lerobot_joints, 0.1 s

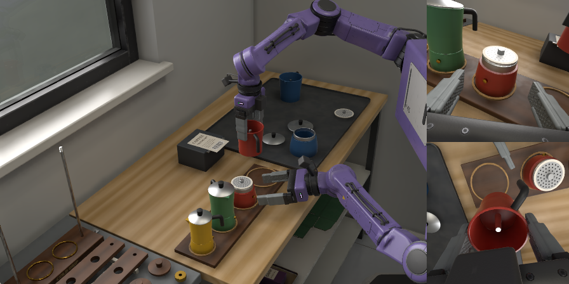R joints 111 26 68 82 -40 -98 -67, 559 -111 186, 0 0 -100, 54 84 -1, 79. L joints 21 27 115 112 -59 70 55, 523 16 61, 96 -17 -24, -18 -98 0, 94. Torso joints 696. Camera 592 1180 940, 5 -85 -52, -100 -3 -5
{"right_j1.pos": 110.6, "right_j2.pos": 26.3, "right_j3.pos": 68.4, "right_j4.pos": 82.3, "right_j5.pos": -40.2, "right_j6.pos": -97.7, "right_j7.pos": -66.9, "right_grip.pos": 84, "left_j1.pos": 21.1, "left_j2.pos": 27.2, "left_j3.pos": 115.4, "left_j4.pos": 112.1, "left_j5.pos": -59.0, "left_j6.pos": 70.0, "left_j7.pos": 55.3, "left_grip.pos": 100, "t1.pos": 695.5}

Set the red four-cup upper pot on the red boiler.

{"right_j1.pos": 106.1, "right_j2.pos": 19.1, "right_j3.pos": 73.5, "right_j4.pos": 75.0, "right_j5.pos": -41.6, "right_j6.pos": -100.4, "right_j7.pos": -87.9, "right_grip.pos": 73, "left_j1.pos": 21.1, "left_j2.pos": 27.3, "left_j3.pos": 115.4, "left_j4.pos": 112.1, "left_j5.pos": -59.0, "left_j6.pos": 69.9, "left_j7.pos": 55.5, "left_grip.pos": 100, "t1.pos": 695.8}
